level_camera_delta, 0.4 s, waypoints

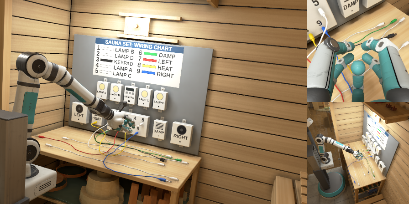R -84 453 1654, 68 54 50, -6 72 -69, 25, tips 0 -24 147, 24 -8 147, 10 14 147, 13 -17 93, -15 -5 147. Base. Camera 609, 2 17 98, 99 -11 0

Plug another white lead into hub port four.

R573536399494549510501t500499501i500500500m501501500r500500500l500500500
